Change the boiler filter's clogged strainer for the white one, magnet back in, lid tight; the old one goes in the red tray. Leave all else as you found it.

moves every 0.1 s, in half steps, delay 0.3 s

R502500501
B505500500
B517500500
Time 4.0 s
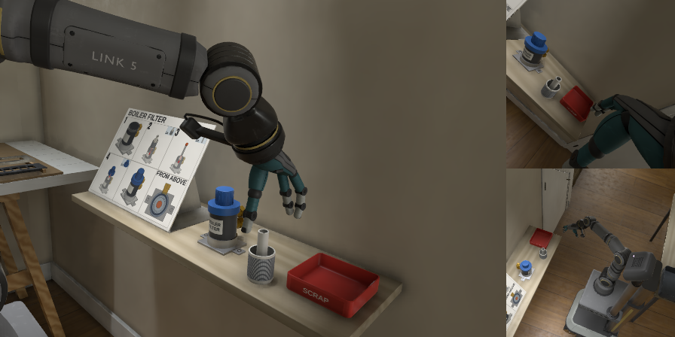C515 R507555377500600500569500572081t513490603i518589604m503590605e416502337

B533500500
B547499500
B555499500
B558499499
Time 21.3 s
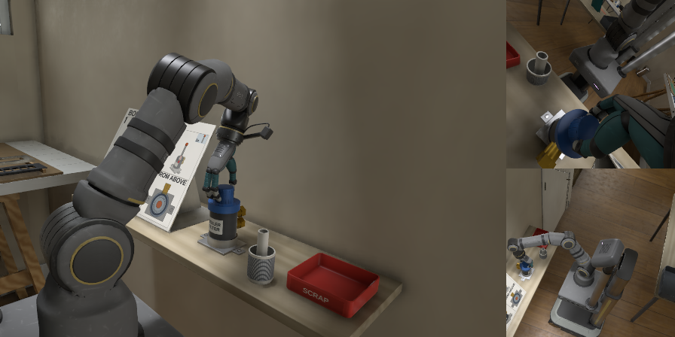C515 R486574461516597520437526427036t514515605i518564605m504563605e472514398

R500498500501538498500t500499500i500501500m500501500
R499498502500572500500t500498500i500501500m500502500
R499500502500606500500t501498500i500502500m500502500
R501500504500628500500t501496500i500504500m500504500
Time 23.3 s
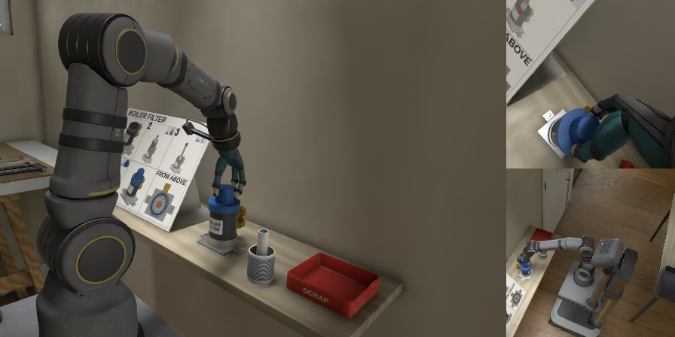C515 R486574461480596482574527562047t513509605i518568605m504569605e450502381

R502500494501640498500
R500500494499640498500
R500500494498640499500
R497500495500640500500
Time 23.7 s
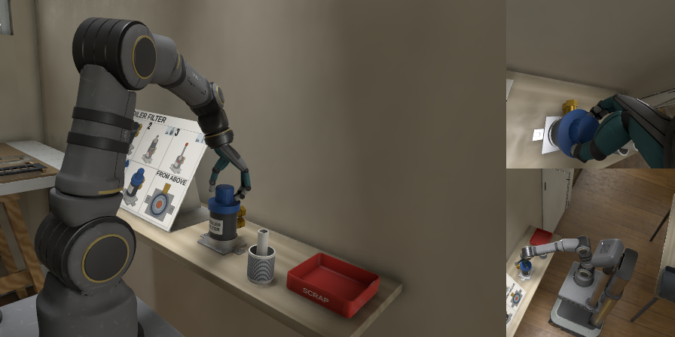C515 R487574461473596504595527487047t513509605i518568605m504569605e453504387

R499500498500632500500
R499500498498592499500
R501500498498548499500
hold
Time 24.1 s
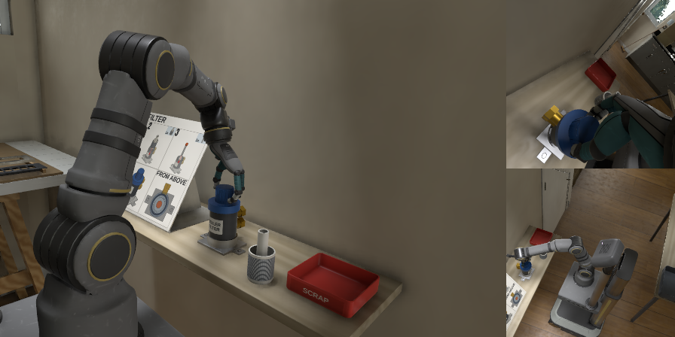C515 R486574461483596520562527427047t513509605i518568605m504569605e457506393

hold
hold
R502500501500492500500t500503500i500497500m500497500
R502500501500486500500t500505500i500495500m500495500
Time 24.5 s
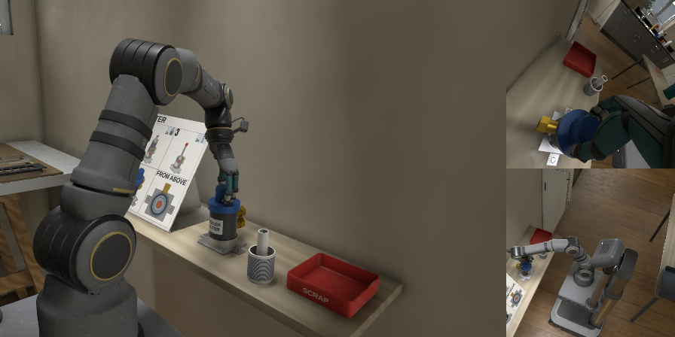C515 R486574461490597524537526411047t513509605i518568605m504569605e459509398

R502500501500482500500t500505500i500495500m500495500
R502498501502478501500t500505500i500500499m500495500
R502498501502468501500i500497500m500499500
R502500501500450500500t500512498i500491499m500496499
R504500501500416500500t500518496i500487498m500494498
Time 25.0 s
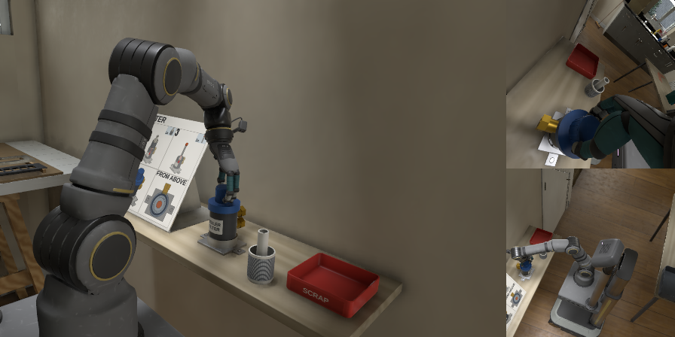C515 R486574461489597523543526413040t513513605i518566606m504565605e458508397

R505498504500384500500m500494498
R505498504500362500500t500519495i499486497m501492498
R503498505500354500500
R501498504500350500500t500520495m501492498
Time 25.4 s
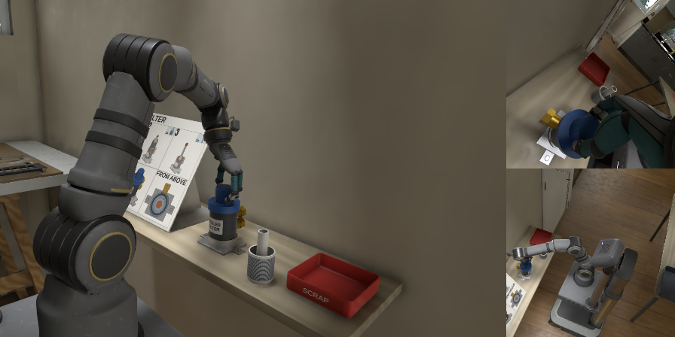C515 R487574461482597519565526428037t514515605i518564605m503564605e457507395

R501498504499350502500t500522495i500485497m500492498
R499498504499350502500m500491498
R499498504499352502500
R499498504501352502500i499485497
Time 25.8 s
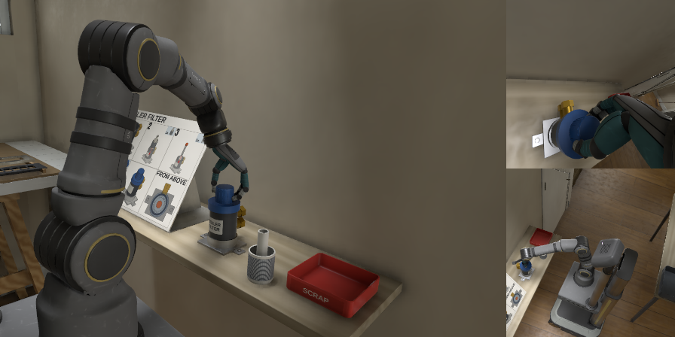C515 R486574461474597499597526501036t514515604i518564605m503564605e452503386

R498498501501352502500
R498498501501352502500
R498498501499352502500
R496498499499350502500
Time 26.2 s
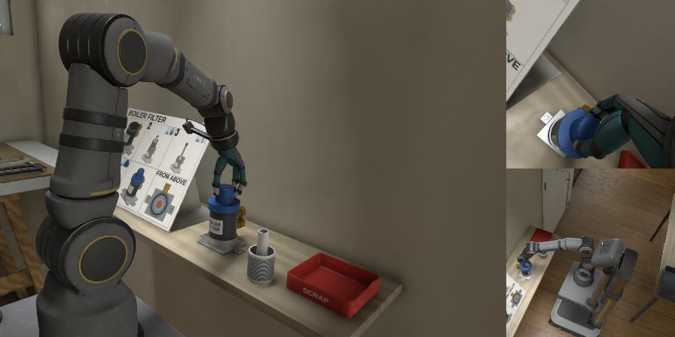C515 R486574461484596479560527576036t513515604i518564605m503564605e450502381

R496498499499350502500e560518530
R497498497499350502500
R499498498499352502500
R499498496498350501500
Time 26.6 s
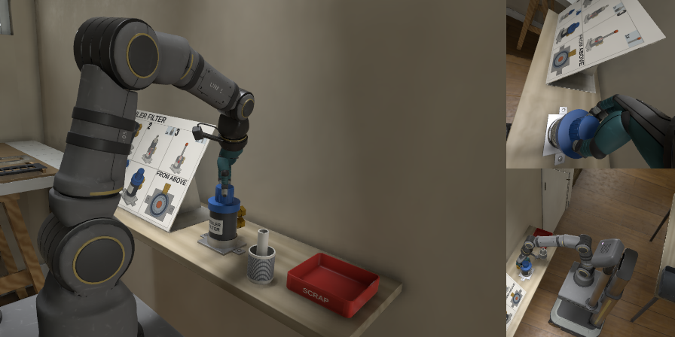C515 R486574461510596475469527591036t514515605i518563605m503563605e457504384

R499498496498350501500
R502498494498350501500
R502498494498352501500t498522494
R504498495498352499500
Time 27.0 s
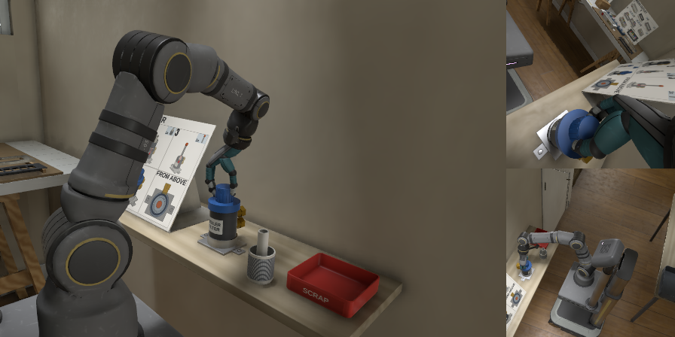C515 R486574461524596489414526544036t514515605i518563605m503563605e465507389

R503498497498360499500
R502498499498400499500
R502498501498448499500
hold
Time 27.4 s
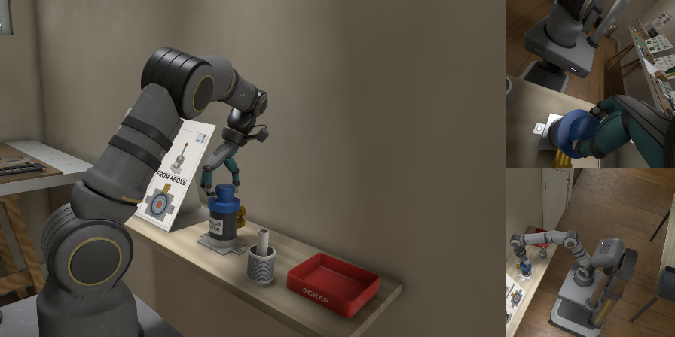C515 R486574461522596514417526451036t514515604i518564605m503563605e472513397

R500498500501496498500
hold
Rt497522495m501492498
R500498500500502500500t498517496i499489498m501494498
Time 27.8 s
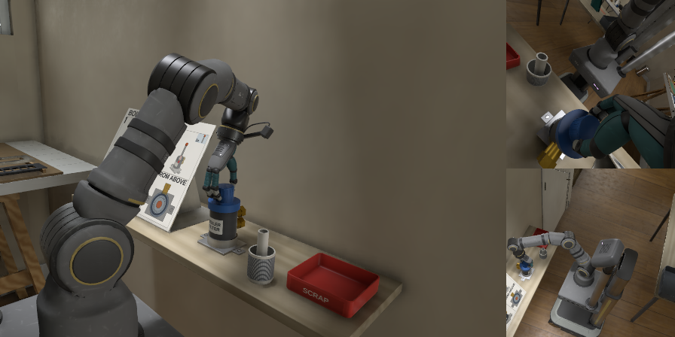C515 R486574461516597520437526427036t514515604i518564605m503563605e472514398

R499498502500508500500t499506499i500496499m500498499
R499498502500514500500t501500500i500501500m499500500
R499498502501526498500t501499500i500501500m500501500
R499498502501540498500t500498500i500501500m500501500
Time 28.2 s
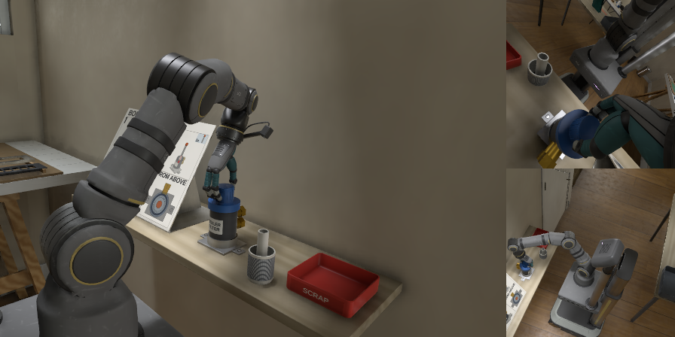C515 R486574461516597520438526426036t513515604i518564605m503564605e472514398

R499500502500572500500t500498500i500502500m500502500
R499500504500604500500t500496500i500503500m500503500
R499500504499628502500i499503500
R499498504499638502500i499501500
